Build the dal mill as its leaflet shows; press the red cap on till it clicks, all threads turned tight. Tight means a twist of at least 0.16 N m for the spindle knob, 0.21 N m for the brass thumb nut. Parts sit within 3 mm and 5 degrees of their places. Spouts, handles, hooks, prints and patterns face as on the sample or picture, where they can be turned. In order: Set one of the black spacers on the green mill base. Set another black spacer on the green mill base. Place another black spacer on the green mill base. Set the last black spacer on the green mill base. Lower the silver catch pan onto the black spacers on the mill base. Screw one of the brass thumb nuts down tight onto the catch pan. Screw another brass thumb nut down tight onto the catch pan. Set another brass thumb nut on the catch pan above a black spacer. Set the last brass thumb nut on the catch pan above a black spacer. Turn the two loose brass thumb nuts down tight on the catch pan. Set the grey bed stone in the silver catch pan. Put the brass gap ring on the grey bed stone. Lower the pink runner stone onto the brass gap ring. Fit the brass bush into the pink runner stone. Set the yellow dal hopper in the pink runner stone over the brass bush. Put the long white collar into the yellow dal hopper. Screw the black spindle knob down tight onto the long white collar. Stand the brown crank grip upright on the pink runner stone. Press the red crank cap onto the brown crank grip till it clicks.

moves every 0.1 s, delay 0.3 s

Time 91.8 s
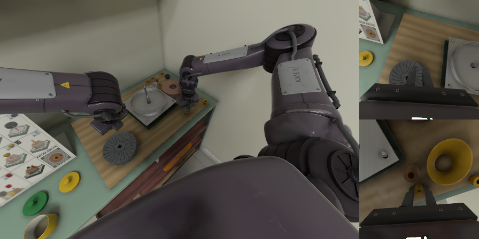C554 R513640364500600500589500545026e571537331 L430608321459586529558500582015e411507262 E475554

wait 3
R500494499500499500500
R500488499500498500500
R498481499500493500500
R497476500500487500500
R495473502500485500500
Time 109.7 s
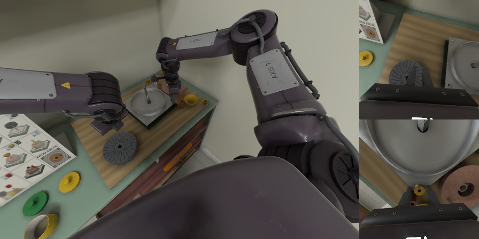C554 R493628378500600500459500591038e547531333 L431608321459586529558500582015e412507262 E475554

R500499499500497500500
R500499498500511500500
R500499498500530500500
R500499498500546500500
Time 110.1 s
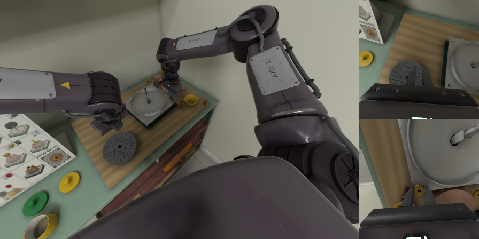C554 R493628378500600500430500572026e547529332 L431608321459586529558500582015e412507262 E475554

R500499498500552500500
R500499498500553500500
R500499498500553500500
R500499498500552500500
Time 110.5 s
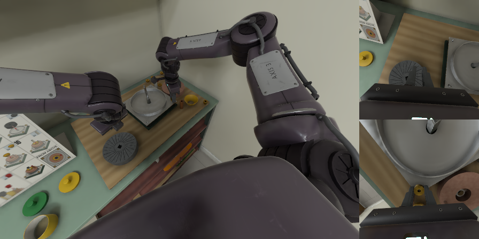C554 R493628378500600500486500599026e548534333 L431608321459587529558500582015e412507262 E475554

R500499498500552500500e497506501
R500499498500553500500e494500500
R500499498500553500500e494500500
R500499498500553500500e495501500
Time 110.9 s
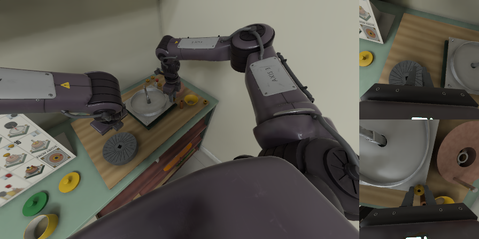C554 R493628378500600500554500584026e549537334 L431608321459586529558500582015e412507262 E475554

R500499498500552500500e496502500
R500499498500552500500e496502500
R500499498500553500500e495501500
R500499498500553500500e495501500
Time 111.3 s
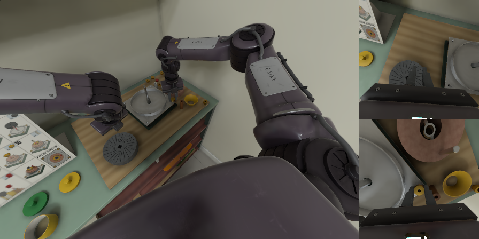C554 R493628378500600500598500519026e549537334 L431609321459586529558500582015e412507262 E475554

R500499498500553500500e494500500
R500499498500553500500
R500499498500552500500e497502500
R500499498500552500500e495501500
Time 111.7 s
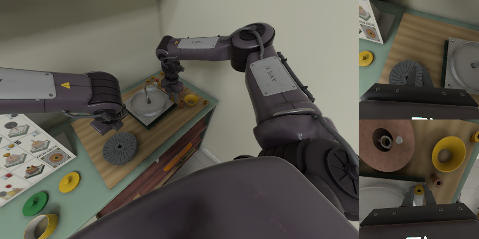C554 R493628378500600500575500434026e549537334 L431608321459586529558500582015e412507262 E475554

R500499498500553500500e495501500
R500499498500553500500e495500500
R500499498500553500500e496501500
R500499498500553500500e495501500
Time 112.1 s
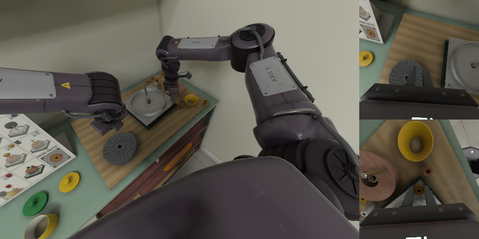C554 R493628378500600500514500401026e549537334 L431608321459586529558500582015e412507262 E475554

R500499498500553500500
R500499498500553500500e496501500
R500499498500553500500
R500499498500550500512
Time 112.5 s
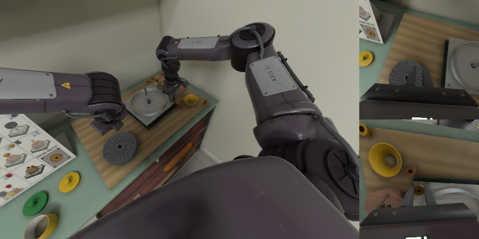C554 R493628378500600500437500422026e549537334 L431608321459586529558500582015e412507262 E475554

R500499498500536500500
R500499498500520500500
R500499498500509500500e494500500
hold
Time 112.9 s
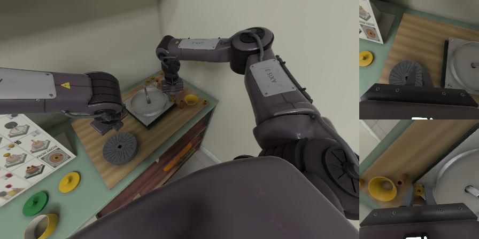C554 R493628378500600500401500487026e550539334 L431608321459586529558500582015e412507262 E475554

R500499499
hold
hold
hold
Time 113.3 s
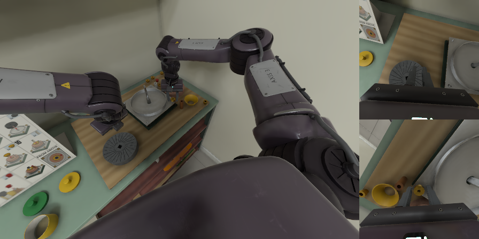C554 R493628378500600500400500500038e550540334 L431608321459586529558500582015e412507262 E475554

R500499498500494500500
R500499498500485500500
R500499498500470500500
R500499498500455500500
R500499499500448500500e492490498
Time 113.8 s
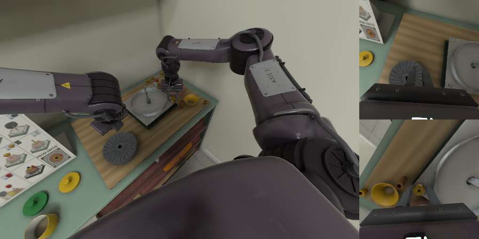C554 R493628378500600500400500496038e550540334 L431608321459586529558500582015e412507262 E475554

R500499499500447500500
R500499498501447500500
R500499498501448500500e492489497
R500499499500448500500
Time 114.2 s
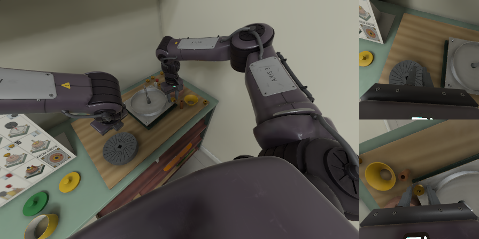C554 R493628378500600500421500439038e549536334 L431608321459586529558500582015e412507262 E475554

R500498499500448500500e493500500
R501499498500447500500e498504501
R501500498500447500500e497504501
R500499499500447500500
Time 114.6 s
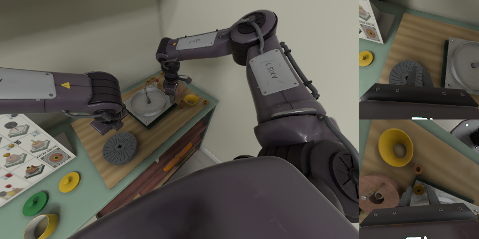C554 R493628378500600500500500400038e547531333 L431608321459586529558500582015e412507262 E475554

R500499499500447500500e495501500
R500499498500447500500e497505501
R501500498500448500500
R500499499501448500500e497501500
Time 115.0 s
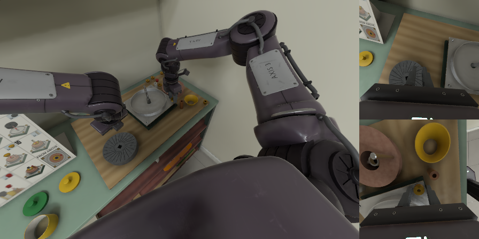C554 R493628378500600500573500432038e547531333 L431608321459586529558500582015e412507262 E475554

R500498499501447500500e498504501
R501499498500447500500
R500499499500448500500e496502500
R500499499500448500500e497506501
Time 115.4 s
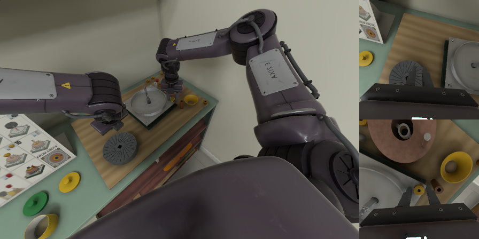C554 R493628378500600500600500495038e547531333 L431609321459587529558500582015e412507262 E475554

R501500498500447500500
R500499498500447500500e496501500
R500498498500447500500
R500499499500447500500e495504501
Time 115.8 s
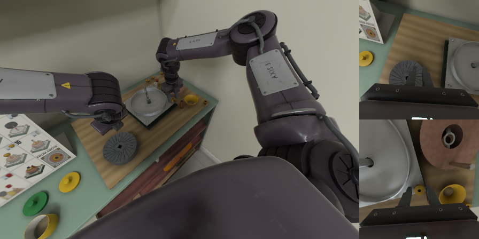C554 R493628378500600500572500569038e547532333 L431608321459586529558500582015e412507262 E475554

R500499499500448500500e497505501
R501500498500448500500
R500499499500450500462
R499499499500464500500
